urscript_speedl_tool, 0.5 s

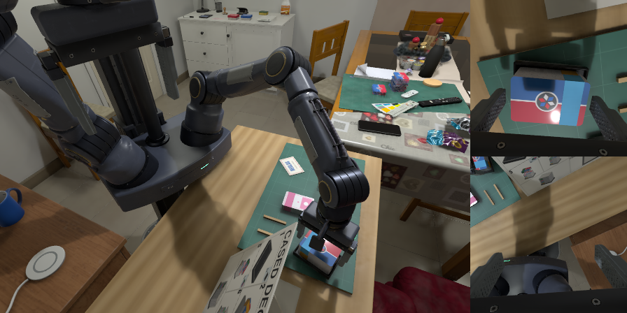R -145 159 290, 0 100 0, -74 0 -67, 110. L 185 583 303, 0 100 0, -74 0 67, 102. Base. Camera 647, -3 67 75, 100 5 0

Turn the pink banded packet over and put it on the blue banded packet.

speedl(in_tool([0.000, 0.000, 0.000, 0.00, 0.00, 0.00]), a=5) # right
rq_move(0) # right
speedl(in_tool([-0.104, 0.118, -0.084, 0.00, 0.00, -0.32]), a=5) # left
rq_move(0) # left
set_base([0.000, 0.000, 0.000])
